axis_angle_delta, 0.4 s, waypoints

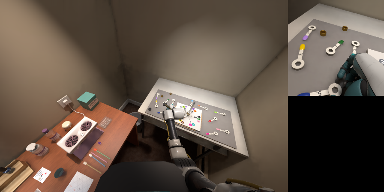R 573 -206 805, 22 37 -91, 86 -51 0, 21, tips 17 22 106, 17 72 108, 7 44 74, -10 40 66, -21 39 59. Base. Camera 76 -5 1516, 70 -1 -72, -2 -100 0

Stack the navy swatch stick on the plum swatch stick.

position: 0.0 0.1 -1.8; rotation: 0.14 -0.52 -0.84 0.3; gripper: 1.4; thumb: 0.1 0.5 0.1; index: 0.1 -0.5 0.0; middle: 0.0 0.0 -0.1; ring: 0.0 0.0 -0.1; little: 0.0 0.0 0.1
